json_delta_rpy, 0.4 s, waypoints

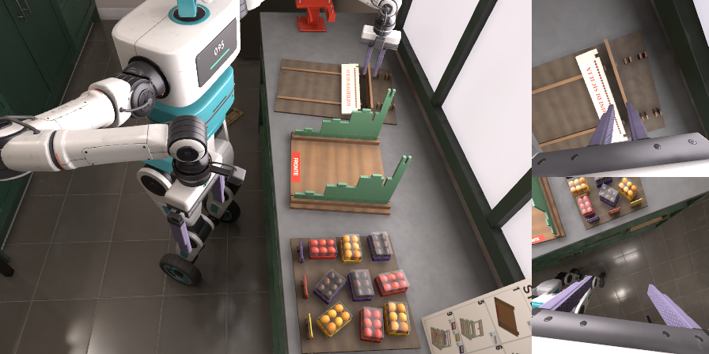R 320 -391 1094, 0 0 -100, 0 -100 0, 128. L 477 526 934, 0 -1 -100, 99 16 0, 27. Base. Camera 606 -736 1816, -24 57 -79, 90 43 4

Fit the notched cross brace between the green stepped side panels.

{"right": {"position": {"x": 0.0, "y": -0.2, "z": -0.2}}, "left": {"position": {"x": 9.4, "y": 13.5, "z": 2.9}, "rotation": {"roll": 0.6, "pitch": -0.2, "yaw": 9.1}}}
